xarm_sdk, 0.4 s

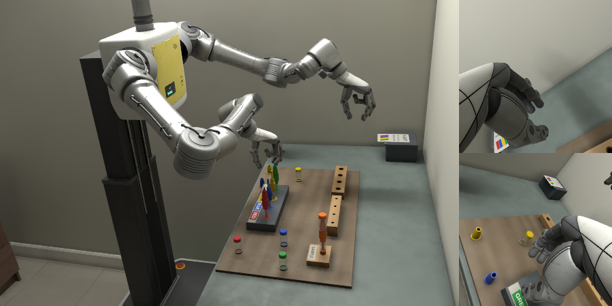R 451 -42 123, 1 0 -100, 81 59 1, 42, tips 14 22 134, 26 79 136, 7 79 136, -11 43 71. L 740 61 258, 0 0 -100, -100 0 0, 28, tips 15 -29 134, 26 -72 136, 7 -73 135, -11 -44 71. Camera 770 -1354 793, -29 86 -42, 95 28 -10
right.set_servo_cartesian([450.7, -42.1, 122.6, 179.3, 0.4, 126.1])
right.set_gripper_position(342)
right.move_thumb(13.8, 21.5, 134.2)
right.move_index(25.8, 79.4, 135.8)
right.move_middle(6.9, 79.4, 135.5)
right.move_ring(-10.8, 43.4, 70.9)
left.set_servo_cartesian([739.8, 61.0, 258.1, 180.0, -0.1, -90.2])
left.set_gripper_position(227)
left.move_thumb(15.0, -28.7, 134.2)
left.move_index(25.5, -72.3, 135.8)
left.move_middle(6.7, -72.9, 135.5)
left.move_ring(-10.5, -43.7, 70.9)

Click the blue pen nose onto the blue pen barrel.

right.set_servo_cartesian([424.5, -16.7, 75.1, 180.1, 0.0, 138.2])
right.set_gripper_position(345)
right.move_thumb(13.7, 21.8, 134.1)
right.move_index(25.7, 78.8, 135.3)
right.move_middle(6.9, 79.5, 135.6)
right.move_ring(-10.8, 43.9, 70.3)
left.set_servo_cartesian([739.9, 61.1, 257.8, 180.0, -0.1, -90.2])
left.set_gripper_position(228)
left.move_thumb(15.1, -28.4, 134.2)
left.move_index(25.5, -72.2, 135.8)
left.move_middle(6.7, -72.1, 134.9)
left.move_ring(-10.6, -43.8, 70.6)
